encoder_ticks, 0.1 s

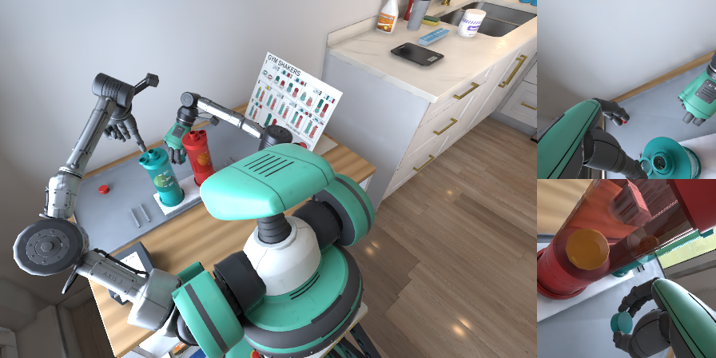R joints 113 5 -70 36 112 -90 -91, 677 15 70, 21 11 -97, -49 87 -1, 25, tips 15 27 124, 24 66 125, 6 67 125, -10 43 56, -22 42 51. L joints 153 34 -96 83 93 -96 61, 598 145 273, -8 -3 -100, -96 -26 8, 78, tips 15 -1 126, 23 -94 126, 7 -94 125, -10 -40 66, -21 -39 60. Torso joints 85. Base. Camera -116 193 786, 53 -39 -75, -61 -79 -2
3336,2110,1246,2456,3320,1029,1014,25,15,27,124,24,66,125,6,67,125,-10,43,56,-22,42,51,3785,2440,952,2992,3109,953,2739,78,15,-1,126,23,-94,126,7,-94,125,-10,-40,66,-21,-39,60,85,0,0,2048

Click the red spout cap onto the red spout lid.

3366,2132,1260,2503,3309,1044,1115,10,17,47,118,22,56,122,6,57,121,-10,44,55,-22,42,50,3750,2460,943,2948,3071,993,2680,65,15,-3,124,23,-83,126,7,-82,125,-10,-40,66,-21,-39,60,85,0,0,2048
